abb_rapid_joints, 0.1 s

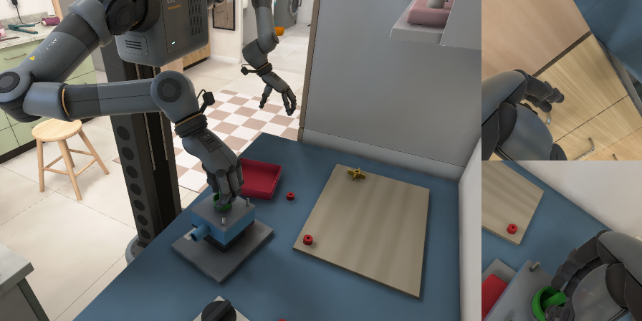R joints -20 61 4 131 34 -68 45, 462 -401 149, -1 0 -100, 97 -24 -1, 19, tips 17 30 123, 25 65 124, 6 66 124, -14 67 121. L joints 15 92 -52 141 -162 53 -97, 345 235 47, 1 0 -100, -100 0 -1, 96, tips 17 13 122, 29 -106 123, 6 -107 125, -18 -107 121. Torso joints 767. Camera 727 -861 580, -36 75 -56, 90 44 1
T_ROB_R: MoveAbsJ [-19.7,60.6,3.8,130.5,33.9,-68.4,45.0], vmax, fine, tool0;
T_ROB_R: g_MoveTo 18.7;
T_ROB_R: Set_thumb [17.3,30.2,122.5];
T_ROB_R: Set_index [25.1,64.6,124.2];
T_ROB_R: Set_middle [5.6,66.1,124.2];
T_ROB_R: Set_ring [-14.4,67.2,120.9];
T_ROB_L: MoveAbsJ [14.6,92.3,-52.2,141.0,-161.6,52.6,-96.8], vmax, fine, tool0;
T_ROB_L: g_MoveTo 96.0;
T_ROB_L: Set_thumb [16.9,12.6,122.0];
T_ROB_L: Set_index [29.1,-106.0,123.5];
T_ROB_L: Set_middle [5.6,-106.9,124.6];
T_ROB_L: Set_ring [-18.0,-107.0,121.0];
Set_torso [766.9];

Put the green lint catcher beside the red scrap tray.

T_ROB_R: MoveAbsJ [-19.6,60.6,3.7,130.4,33.8,-68.3,44.9], vmax, fine, tool0;
T_ROB_R: g_MoveTo 23.0;
T_ROB_R: Set_thumb [16.5,27.2,123.7];
T_ROB_R: Set_index [25.2,67.0,124.1];
T_ROB_R: Set_middle [5.6,67.1,124.2];
T_ROB_R: Set_ring [-14.5,67.1,120.9];
T_ROB_L: MoveAbsJ [14.6,92.2,-52.2,141.0,-161.6,52.6,-96.8], vmax, fine, tool0;
